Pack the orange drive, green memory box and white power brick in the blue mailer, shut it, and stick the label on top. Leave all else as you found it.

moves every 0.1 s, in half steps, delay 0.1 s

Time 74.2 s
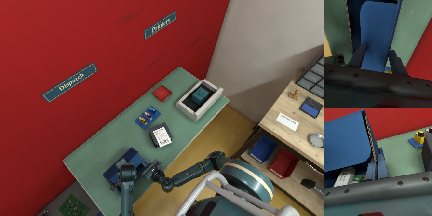C558 R467757326427512567568504573002e576747321 L453746309476593529440463571053e465739232

R500500500501500501512
hold
R500500500
hold
R510500491
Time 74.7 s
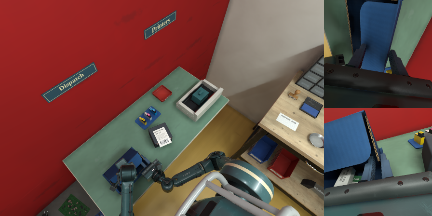C558 R467757326427512567568504573014e576747321 L453746309476593529440463571053e465739232

R531500472
R555498453500500497500
R574496441
R570480470497498494500 L499510499
R547456528492496488500 L502520496499502501500
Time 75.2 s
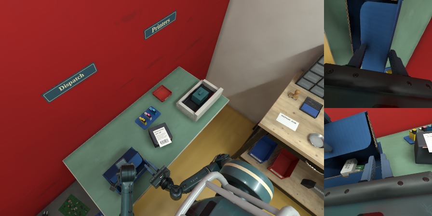C558 R480756316427513567568503573014e584748318 L453747309476593529440463571053e465739232

R526440576489496485500 L503532494499502501497
R515436591489494485500 L502538496499502501508
R515438591488494484500 L502538496
R515436591487494485500 L502536496
R522442593487494485500 L504536496497500497500
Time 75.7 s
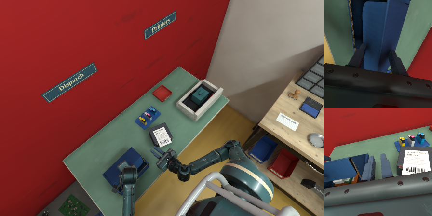C558 R487741336427529561564501577014e594736333 L454753307476593529441462571053e466741228

R535452592488494484500 L507536493493500495500
R552468590487494482500 L508534490488502492500
R568488584485494481500 L511530488484502488500
R578506572487494482500 L509522492485500489500
R585520561488494484500
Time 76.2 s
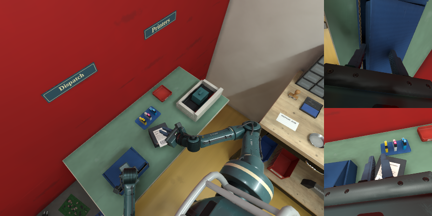C558 R500732359429547552559500581014e610710348 L456760305482596522439471574053e468742227

R577526546491496487500
R559522533493498490500 L501504499
R536516519495498494500
hold
hold
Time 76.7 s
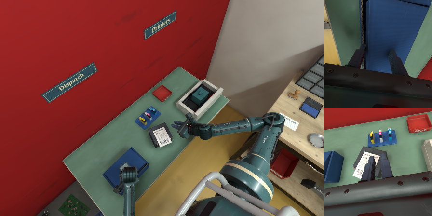C558 R515738369432557546556500583014e625686346 L456761305483596520438473574054e468742227

hold
R500500500
L502508493500502500525
L502518485501502501500
L500524482503500503500
L498526483505500506500
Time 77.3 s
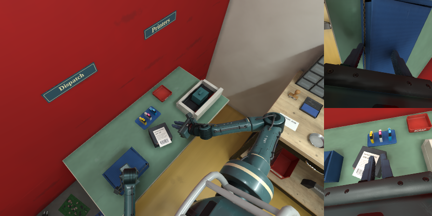C558 R515738368432557546556500583014e625686346 L457762304483596522439472574069e468743225

L499528487507500507500
L500530492507500507500
L500528497507500507500
L499524499507500507500
L499518499
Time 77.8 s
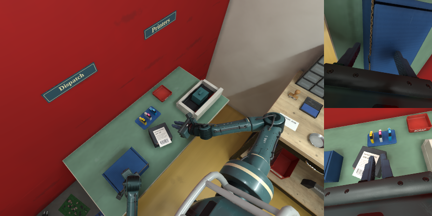C558 R515738368432557546556500583014e625686346 L457769302477593528441464572079e470747217

L500512497
hold
hold
L503482494497500497496
L513454494499500499500
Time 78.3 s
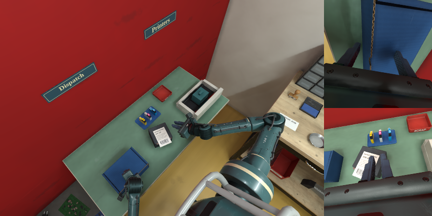C558 R515738368432557546556500583014e625686346 L457770302474592531442460571079e470747215

L535432503506502503500
L565434512511506509496e523504525
L585448523518508514500
L598466530521510514496
L601478541523510514500
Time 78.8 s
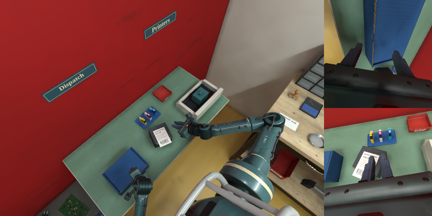C558 R515738368432557546556500583014e625686346 L469756304471588539447452569071e474748220

L598484549525510515496
L590494564526512517500
L580504576528512516496
L568516587528512516500
L558524594525512515496
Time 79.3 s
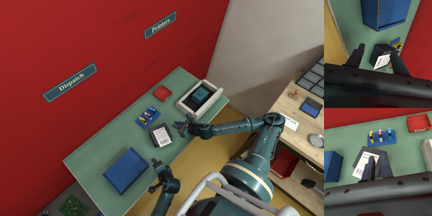C558 R515738368432557546556500583014e625686346 L494752318464571560462430560059e483749226

L549526596523510514500e503478548
L541526590522510512496e500474551
L529522568517508509500e507482537
L519516545511506506500
L510508523
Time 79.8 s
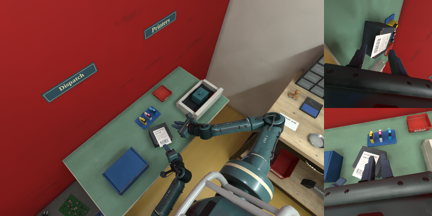C558 R515738369432557546556500583014e625686346 L507758341462553576477415547051e487744237

L502504509
hold
hold
hold
hold
L495504518
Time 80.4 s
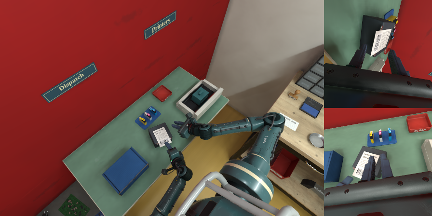C558 R515738368432557546556500583014e625686346 L508760344463550578478414545051e488744239

L490510536500502500500
L487514539
L488516532
R500500500 L490516525
L491514519
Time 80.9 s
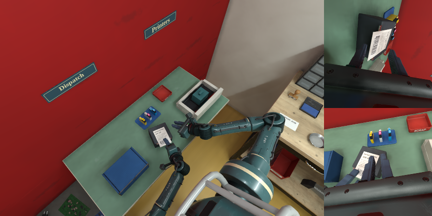C558 R515738369432557546556500583014e625686346 L505762351463550578479414546051e489741243

L494508511
hold
L500500500
L500500500
L500500500500500500460
L500500500500500500460
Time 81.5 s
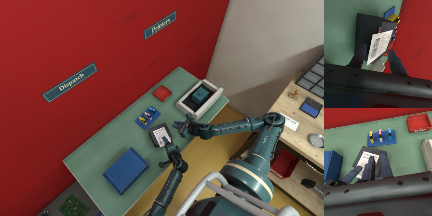C558 R515738369432557546556500583014e625686346 L504764354464550578479414546051e489740245

L500498500500500500460
L500496500500500500462
L500494500
hold
L500496500
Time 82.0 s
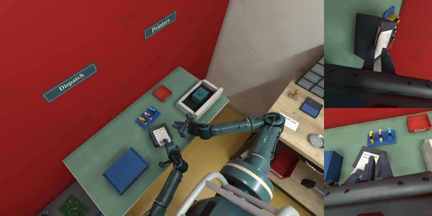C558 R515738369432557546556500583014e625686346 L504764354464550578479414546011e489740245

L499496501
L499494501
hold
hold
hold
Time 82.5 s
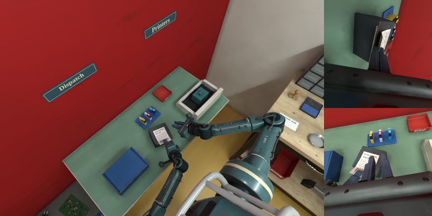C558 R515738369432557546556500583014e625686346 L504762354464551578479414546000e489740245

L499474501
L499446501
L500420500
L495410494500498500500
L474414477500494500500
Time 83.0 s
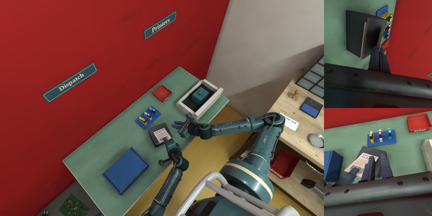C558 R515738369432557546556500583014e625686346 L504753354464550578479414546000e488738247

L450434456500490500500
L429456440500486500500
L421472434501482501500
L419484431501482501500
L417492429500482500500e454514450
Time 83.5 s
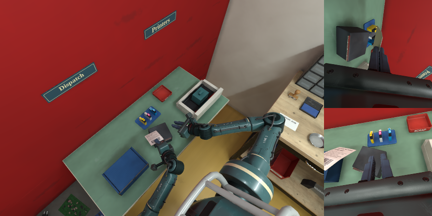C558 R515738369432557546556500583014e625686346 L490736342456550574474414543000e480739242

L416504428500482500500
L417512426499480501500
L420522429499480501500
L423530432500482500500
L425534435500484500500
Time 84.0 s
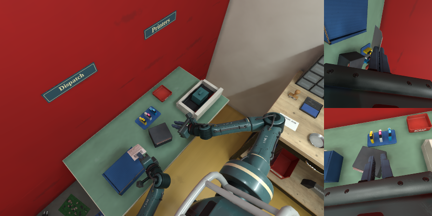C558 R515738369432557546556500583014e625686346 L468738323444550566468414539000e469743227

L432532440500484500500
L449524455500488500500
L465516470500492500500
L481508485
L495504494
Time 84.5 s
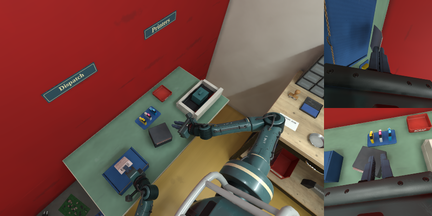C558 R515738369432557546556500583014e625686346 L453745310437550559463414534000e464745211

hold
hold
L504522502
L511542501497500497500
L517552492491500490500
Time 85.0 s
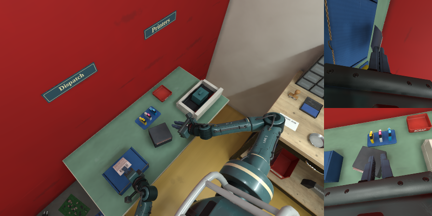C558 R515738369432557546556500583014e625686346 L452747309437550559463414534000e464745210

L518552487484500482500
L513546488483500481500
L507540493485500484500
L503530497489500491500
L501520499
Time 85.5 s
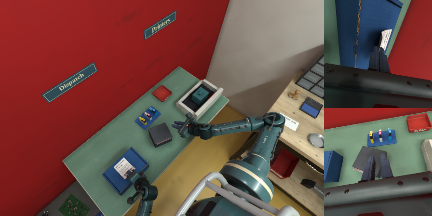C558 R515738369432557546556500583014e625686346 L456759307444565552452424544000e467747209

L500510500499500499500
hold
hold
L500500500500500500512
hold
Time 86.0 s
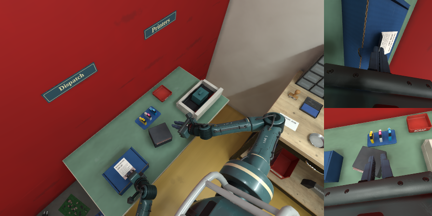C558 R515738369432557546556500583014e625686346 L456762306445567550451426546000e468747210

hold
hold
hold
hold
L503496497
L504492496
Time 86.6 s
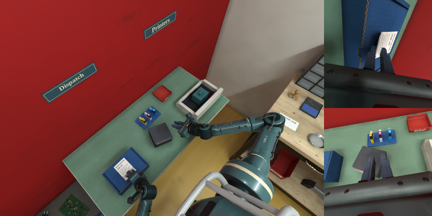C558 R515738369432557546556500583014e625686346 L456762306445567550451426546012e468747210

L507492493
L509494492
L513494488
L516492485e499500493
L518492484
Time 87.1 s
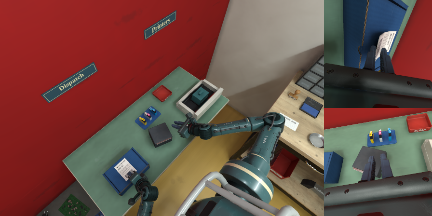C558 R515738369432557546556500583014e625686346 L458760304445567550451426546012e468747209

L518492484
L512496489
hold
hold
L479504519
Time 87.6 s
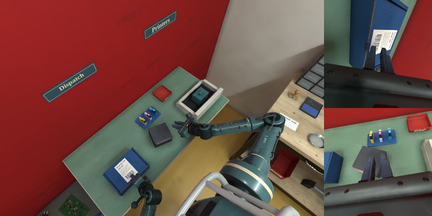C558 R515738369432557546556500583014e625686346 L462759301445567550451426546012e468748207

L461508535
L467516529
L485522516
L496520504
L499514501
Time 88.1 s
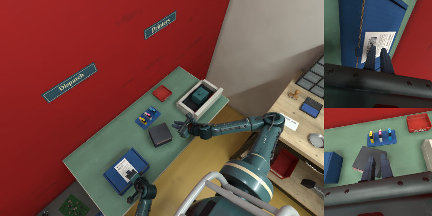C558 R515738369432557546556500583014e625686346 L456762307445567550451426546012e467747210

L500510500
L500510500
hold
hold
L497498503
L491488508
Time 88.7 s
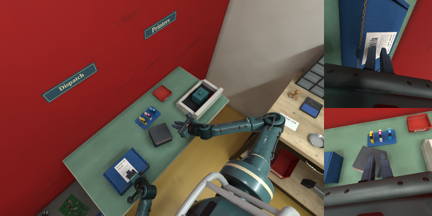C558 R515738368432557546556500583014e625686346 L456763307445567550451425545011e467747210

L472486525
L460494536
L469506531
L485518513
L497514503
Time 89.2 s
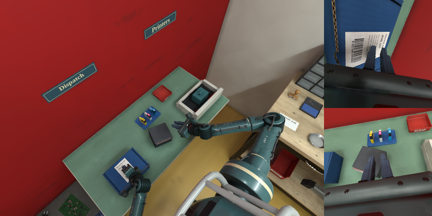C558 R515738369432557546556500583014e625686346 L449762314445567550451426546012e465745215

L500508500
L497498503
L491490508
L473488524
L460494536
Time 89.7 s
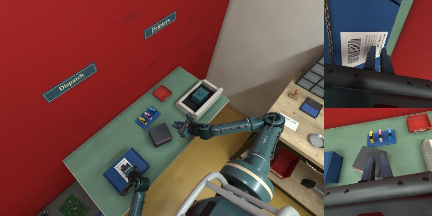C558 R515738369432557546556500583014e625686346 L447761315445567550451426546012e464744216

L470506530
L485518513
L497514503
hold
hold
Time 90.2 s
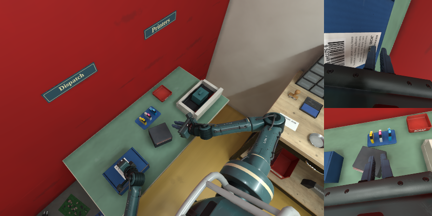C558 R515738368432557546556500583014e625686346 L442762320445567550451425545011e463742220

R499502501500500500540 L506482492499500499540
R500500500500500500540 L509454481500502500540
R500500500500500500540 L501430456500508500540
R500498500500500500532 L491426433500514500534
L483428418500518500500
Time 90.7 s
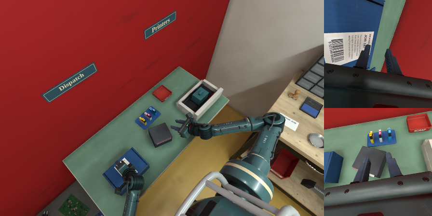C558 R515738369432557546556500583041e625686346 L442752314447567552453426547039e460741217

L478436412500520500500
L466446409500522500500
L456458410500524500500
L442478412500526500500
L432498419500526500500
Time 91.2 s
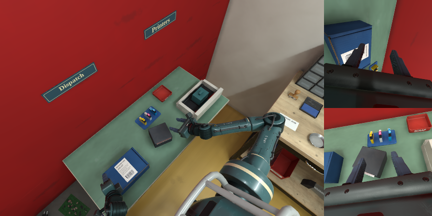C558 R515738369432557546556500583060e625686346 L434738291459567562463426556060e448734193

L427516431500522500500
L426526442500520500500
R500502500 L441526459501514501500
L458520471501510501500
L479510486
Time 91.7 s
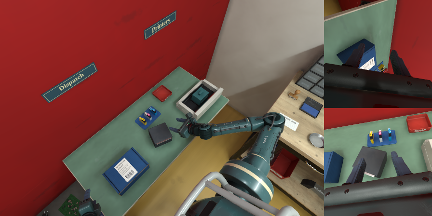C558 R515738369432557546556500583060e625686346 L416742275471567568473425561060e445718165

hold
hold
hold
hold
L500502500
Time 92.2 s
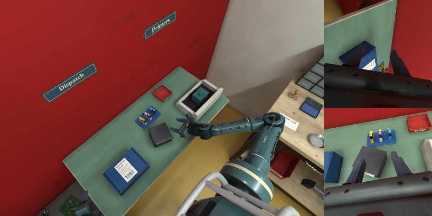C558 R515738369432557546556500583060e625686346 L414743274472567569474426562060e445716163

hold
hold
hold
hold
hold
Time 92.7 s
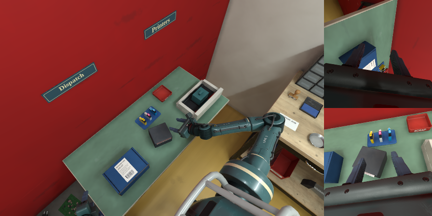C558 R515738369432557546556500583060e625686346 L414743274471567569474426562060e445716163

done
